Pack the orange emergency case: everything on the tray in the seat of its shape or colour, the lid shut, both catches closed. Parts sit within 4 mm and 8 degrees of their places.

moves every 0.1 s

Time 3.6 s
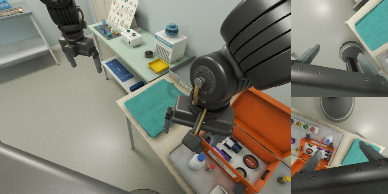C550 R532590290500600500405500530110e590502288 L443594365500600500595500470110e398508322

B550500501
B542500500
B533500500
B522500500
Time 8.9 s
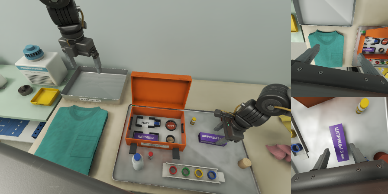C550 R586657320480598504518500598058e637562277 L443594366500600500595500470110e398508326

R498504501500500500497
R497510501
R496515501
R496517502500500500497
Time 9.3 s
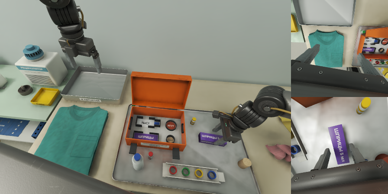C550 R585661321480598504518500598055e636564278 L443594366500600500595500470110e399508326

R496516501
R497513501501500500497
R498508501
R499504500500500500497
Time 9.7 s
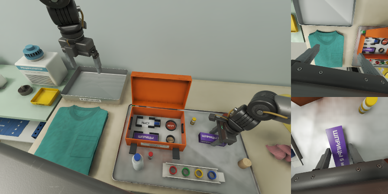C550 R584666321480598504518499598050e635568279 L443594366500600500595500470110e399508326

R499501500
R500500500500500500497
R500500500
R500500500500500500497
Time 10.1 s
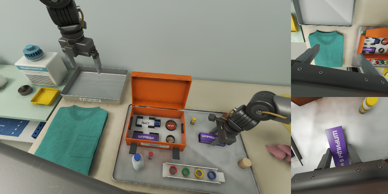C550 R584667321480598504518500598044e634568279 L443594366500600500595500470110e399508326

hold
R500500500500500500497
hold
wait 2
R500487500
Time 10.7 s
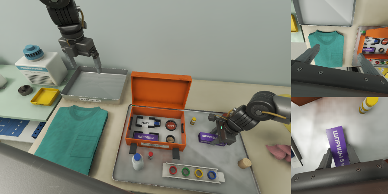C550 R584667321480598504518500598039e634568279 L443594366500600500595500470110e398508326

R500474500
R498462500e505474500
R495458499e503470502
R486460500
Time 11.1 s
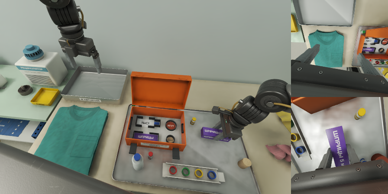C550 R582651321480598504518499598039e636559279 L443594366500600500595500470110e398507326

R476467501
R463478502500499500500
R454485502500498500500
R445492502
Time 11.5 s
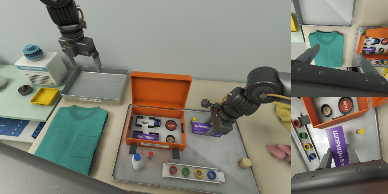C550 R567642322480598504517499599039e630553286 L443594366500600500595500470110e398507326

R439497503499499500500
R435501503499498500500
R434501503500498500500
R435501502
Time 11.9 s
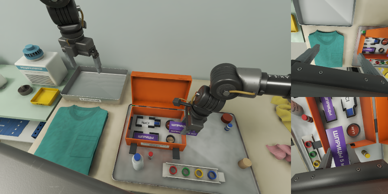C550 R540642323480598503515500599039e611555299 L443594366500600500595500470110e399507326

R435501502500498501500
R436503502500498501500e443502520
R437505502e442504516
R445511502501499500500
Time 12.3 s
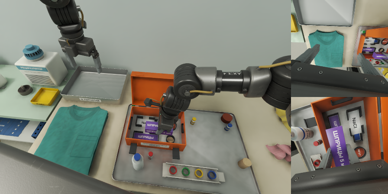C550 R514644324479598502513500599039e588557307 L443594366500600500595500470110e399508326

R455517502
R470525501
R484529501
R495529500500499500500
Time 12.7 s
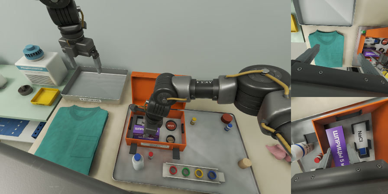C550 R503655325480598502512500599039e573565309 L443595366500600500595500470110e399508326

R499524499
R501514500
hold
hold
hold
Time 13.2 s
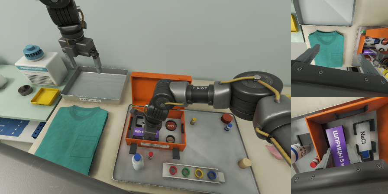C550 R503660325480598502511500599039e572569308 L443594366500600500595500470110e399508326

hold
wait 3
R501499499
hold
hold
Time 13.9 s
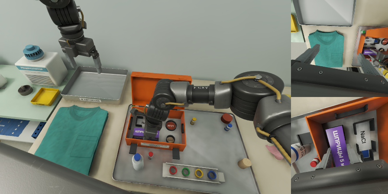C550 R503660324480598502511500599039e572569308 L443594366500600500595500470110e398508326

R500500500
hold
R499502500
R498504500500501501500
R498507500
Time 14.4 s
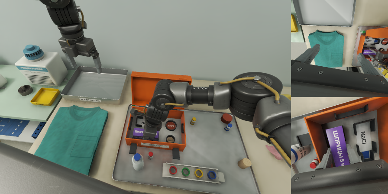C550 R503661325479598502512500599039e572570308 L443594366500600500595500470110e399508326

R500509500
R500511500
R500510500
R500507500
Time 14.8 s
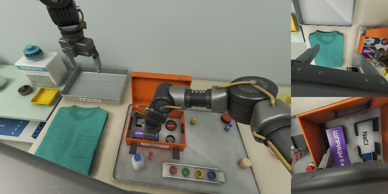C550 R503665325479598502512500599039e571572307 L443594366500600500595500470110e399508326

R500504500
hold
hold
R500501500500500500510
hold
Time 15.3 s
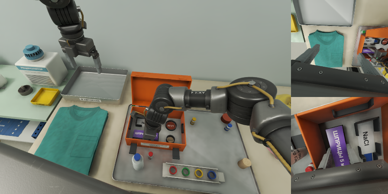C550 R503666325479598502512500599039e571573307 L443594366500600500595500470110e399508326

hold
hold
hold
hold
R500493499
